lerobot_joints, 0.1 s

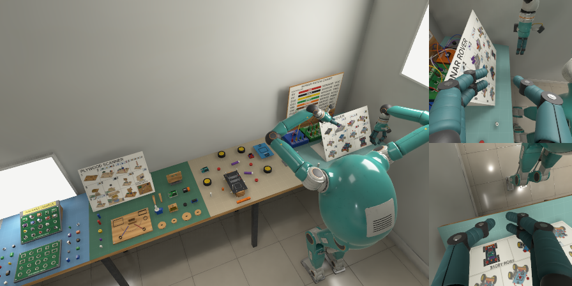R joints 74 136 -51 126 133 -86 -67, 263 -406 991, -20 16 -97, 16 98 12, 18, tips 0 -18 146, 12 17 146, -12 17 147. L joints 124 50 -59 104 -61 54 -90, 395 -139 1158, -8 -79 -61, -99 0 13, 44, tips 0 31 146, 12 -30 147, -12 -30 147. Torso joints 400. Base. Camera -729 996 2305, 73 -20 -66, -33 -94 -8
{"right_j1.pos": 73.8, "right_j2.pos": 135.8, "right_j3.pos": -51.3, "right_j4.pos": 126.2, "right_j5.pos": 133.3, "right_j6.pos": -85.7, "right_j7.pos": -66.5, "right_grip.pos": 14, "right_thumb_x.pos": 0.0, "right_thumb_y.pos": -17.9, "right_thumb_z.pos": 145.6, "right_index_x.pos": 11.5, "right_index_y.pos": 17.0, "right_index_z.pos": 146.2, "right_middle_x.pos": -11.5, "right_middle_y.pos": 17.2, "right_middle_z.pos": 146.8, "left_j1.pos": 124.1, "left_j2.pos": 49.6, "left_j3.pos": -59.0, "left_j4.pos": 104.3, "left_j5.pos": -60.7, "left_j6.pos": 54.5, "left_j7.pos": -90.2, "left_grip.pos": 35, "left_thumb_x.pos": 0.0, "left_thumb_y.pos": 30.7, "left_thumb_z.pos": 145.6, "left_index_x.pos": 11.5, "left_index_y.pos": -30.4, "left_index_z.pos": 146.6, "left_middle_x.pos": -11.5, "left_middle_y.pos": -30.0, "left_middle_z.pos": 146.8, "t1.pos": 400.3, "forward.pos": 0.0, "left.pos": 0.0, "turn_left.pos": 0.0}

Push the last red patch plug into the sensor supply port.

{"done": true}
